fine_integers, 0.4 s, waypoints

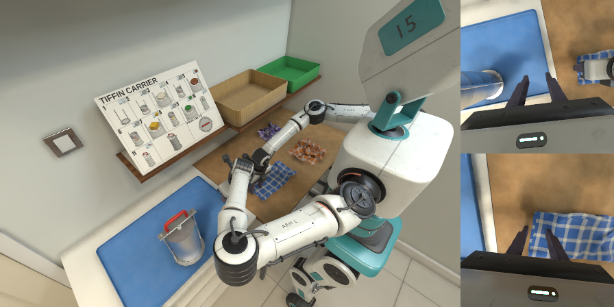R 441 109 14, 10 -5 -99, -11 -99 3, 48. L 434 301 156, 34 -2 -94, -7 -100 0, 46. Base. Camera 30 641 900, 54 -49 -69, -70 -71 -5
44088,10881,1427,30920,-1720,1663,4800,43428,30118,15635,30783,-999,5489,4553,0,0,0

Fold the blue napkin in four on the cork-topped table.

44141,10811,1142,30823,-1703,1609,4199,43464,30150,15590,30782,-993,5475,4553,3,4,0
